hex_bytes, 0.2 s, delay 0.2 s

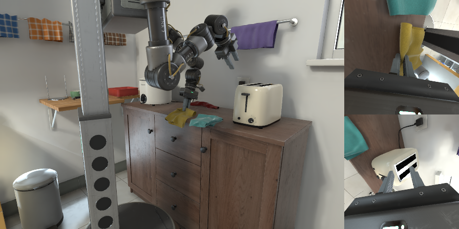R 284 -19 970, 53 69 49, 51 -72 47, 42. L 77 246 1189, -22 95 -21, -77 -31 -56, 10. Base. Camera 1080, 0 23 97, 100 1 0

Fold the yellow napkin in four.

8008008008008008009D1800800800800800800F43800800800
